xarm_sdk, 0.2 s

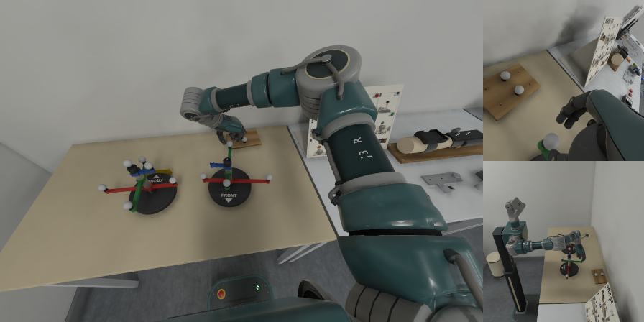R 592 -35 171, 2 1 -100, 31 -95 0, 38, tips 15 20 124, 24 73 125, 6 73 125, -10 41 66, -21 40 59. Base. Head -8 52. Camera 130 -12 631, 61 -8 -79, -14 -99 0
arm.set_servo_cartesian([592.0, -34.8, 171.3, -180.0, -0.9, 17.9])
arm.set_gripper_position(334)
arm.move_thumb(15.2, 20.3, 123.8)
arm.move_index(24.0, 72.8, 125.0)
arm.move_middle(6.4, 73.2, 125.1)
arm.move_ring(-10.1, 40.6, 65.9)
arm.move_little(-21.2, 39.5, 58.8)
base.move(0.0, 0.0, 0.0)
head.move(-8.0, 52.0)

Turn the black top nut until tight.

arm.set_servo_cartesian([569.5, -29.9, 208.5, -180.1, -0.7, 23.3])
arm.set_gripper_position(333)
arm.move_thumb(15.1, 20.6, 123.7)
arm.move_index(23.9, 72.6, 125.0)
arm.move_middle(6.3, 72.8, 125.0)
arm.move_ring(-10.1, 40.6, 66.2)
arm.move_little(-21.6, 39.6, 58.2)
base.move(-0.1, 0.2, 0.0)
head.move(-7.9, 52.0)
